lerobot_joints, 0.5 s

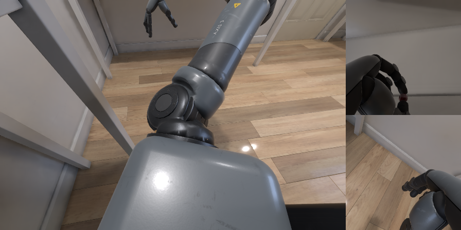R joints 62 138 -79 68 -43 86 112, 253 -681 562, -26 -12 -96, 93 24 -28, 96, tips 17 -13 122, 29 106 123, 6 107 125, -18 107 121. L joints -2 14 44 128 -67 -92 -13, 127 619 491, -82 40 -41, -25 -90 -37, 3, tips 16 -31 107, 25 -57 109, 6 -44 68, -13 -42 60. Torso joints 12. Base. Head -77 53. Camera 66 -73 758, 13 -59 -80, -98 -22 0
{"right_j1.pos": 61.7, "right_j2.pos": 138.2, "right_j3.pos": -78.9, "right_j4.pos": 67.9, "right_j5.pos": -43.0, "right_j6.pos": 86.3, "right_j7.pos": 112.1, "right_grip.pos": 100, "right_thumb_x.pos": 16.8, "right_thumb_y.pos": -12.7, "right_thumb_z.pos": 121.9, "right_index_x.pos": 29.1, "right_index_y.pos": 106.0, "right_index_z.pos": 123.5, "right_middle_x.pos": 5.6, "right_middle_y.pos": 107.0, "right_middle_z.pos": 124.6, "right_ring_x.pos": -18.0, "right_ring_y.pos": 106.8, "right_ring_z.pos": 121.1, "left_j1.pos": -1.7, "left_j2.pos": 14.3, "left_j3.pos": 44.4, "left_j4.pos": 128.4, "left_j5.pos": -66.9, "left_j6.pos": -92.3, "left_j7.pos": -13.1, "left_grip.pos": 3, "left_thumb_x.pos": 16.4, "left_thumb_y.pos": -31.2, "left_thumb_z.pos": 107.3, "left_index_x.pos": 24.8, "left_index_y.pos": -56.5, "left_index_z.pos": 108.5, "left_middle_x.pos": 5.6, "left_middle_y.pos": -44.0, "left_middle_z.pos": 68.4, "left_ring_x.pos": -13.4, "left_ring_y.pos": -41.5, "left_ring_z.pos": 60.5, "t1.pos": 11.6, "forward.pos": 0.0, "left.pos": 0.0, "turn_left.pos": 0.0, "pan.pos": -77.3, "tilt.pos": 52.7}

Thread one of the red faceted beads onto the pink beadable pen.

{"right_j1.pos": 61.8, "right_j2.pos": 138.2, "right_j3.pos": -79.1, "right_j4.pos": 68.0, "right_j5.pos": -42.9, "right_j6.pos": 86.2, "right_j7.pos": 112.1, "right_grip.pos": 100, "right_thumb_x.pos": 16.8, "right_thumb_y.pos": -12.7, "right_thumb_z.pos": 121.9, "right_index_x.pos": 29.1, "right_index_y.pos": 105.9, "right_index_z.pos": 123.5, "right_middle_x.pos": 5.6, "right_middle_y.pos": 107.0, "right_middle_z.pos": 124.6, "right_ring_x.pos": -18.0, "right_ring_y.pos": 106.8, "right_ring_z.pos": 121.1, "left_j1.pos": -9.5, "left_j2.pos": 14.8, "left_j3.pos": 39.6, "left_j4.pos": 127.4, "left_j5.pos": -75.4, "left_j6.pos": -90.4, "left_j7.pos": -13.0, "left_grip.pos": 0, "left_thumb_x.pos": 17.8, "left_thumb_y.pos": -33.4, "left_thumb_z.pos": 106.5, "left_index_x.pos": 24.9, "left_index_y.pos": -53.7, "left_index_z.pos": 107.1, "left_middle_x.pos": 5.6, "left_middle_y.pos": -44.0, "left_middle_z.pos": 67.7, "left_ring_x.pos": -13.4, "left_ring_y.pos": -41.5, "left_ring_z.pos": 60.6, "t1.pos": 12.5, "forward.pos": 0.0, "left.pos": 0.0, "turn_left.pos": 0.0, "pan.pos": -77.3, "tilt.pos": 52.7}
